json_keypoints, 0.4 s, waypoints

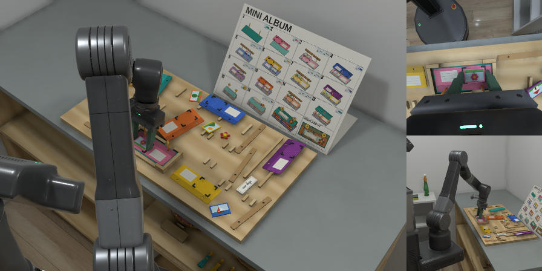R 485 170 48, -21 9 -97, 33 94 1, 49. Camera -380 -340 1145, 63 24 -74, 35 -94 0
{"arm": {"points": [510.0, 159.4, 165.0, 473.5, 137.4, 47.6, 496.3, 202.6, 48.6]}}

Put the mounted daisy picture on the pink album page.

{"arm": {"points": [514.3, 158.2, 163.4, 474.4, 139.1, 47.3, 495.6, 199.7, 47.9]}}
